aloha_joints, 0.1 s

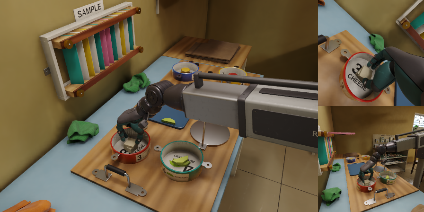R joints 34 77 125 12 -42 -19, 650 -352 62, 0 0 -100, 93 -36 0, 36, tips 15 22 122, 24 72 123, 6 72 123, -8 31 78, -18 32 70. Torso joints 694. Base. Camera 496 259 640, 7 -81 -58, -100 -7 -2
[0.586, 1.352, 0.125, 0.201, -0.732, -0.329, 0.38, 0.015, 0.022, 0.122, 0.024, 0.072, 0.123, 0.006, 0.072, 0.123, -0.008, 0.031, 0.078, -0.018, 0.032, 0.070, 0.694, 0.000, 0.000, 0.000]

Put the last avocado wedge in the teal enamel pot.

[0.591, 1.377, 0.118, 0.135, -0.744, -0.218, 0.35, 0.015, 0.023, 0.122, 0.024, 0.070, 0.123, 0.006, 0.071, 0.123, -0.009, 0.031, 0.078, -0.018, 0.032, 0.070, 0.694, 0.000, 0.000, 0.000]
